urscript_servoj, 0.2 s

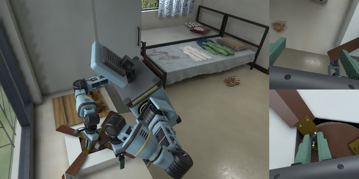R joints 117 -3 -95 94 73 -83 -102, 441 116 100, 26 7 -96, 34 -94 2, 14. L joints 149 83 -87 124 -66 115 -134, 333 399 306, 0 0 -100, 0 -100 0, 110. Torso joints 394. Base. Camera 479 947 1089, -32 -75 -58, -92 39 0
servoj([2.0337, -0.0497, -1.6548, 1.6440, 1.2738, -1.4548, -1.7735]) # right
rq_move(223) # right
servoj([2.5957, 1.4488, -1.5217, 2.1624, -1.1561, 2.0085, -2.3324]) # left
rq_move(0) # left
set_torso([0.394])
set_base([0.000, 0.000, 0.0000])

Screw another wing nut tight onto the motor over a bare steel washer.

servoj([2.0199, -0.0529, -1.6661, 1.6347, 1.2696, -1.4451, -1.7772]) # right
rq_move(239) # right
servoj([2.5955, 1.4483, -1.5217, 2.1595, -1.1569, 2.0090, -2.3347]) # left
set_base([0.000, 0.000, 0.0001])
